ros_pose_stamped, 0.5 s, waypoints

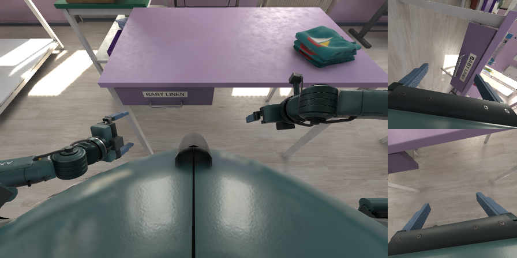R 417 -243 821, 48 4 -88, 9 -100 0, 110. L 399 235 775, 79 -26 -56, 57 -1 82, 110. Base. Head 0 57. Camera 99 0 1248, 54 0 -84, 0 -100 0
right_pose: {position: {x: 0.4166, y: -0.2432, z: 0.8206}, orientation: {x: -0.968, y: -0.043, z: -0.246, w: 0.008}}
right_gripper: {position: 0.1100}
left_pose: {position: {x: 0.3994, y: 0.2350, z: 0.7748}, orientation: {x: 0.668, y: 0.576, z: 0.244, w: 0.403}}
left_gripper: {position: 0.1097}
base: {forward: 0.0000, left: 0.0000, turn_left: 0.000}
head: {pan: -0.001, tilt: 0.999}

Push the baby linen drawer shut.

finished: true
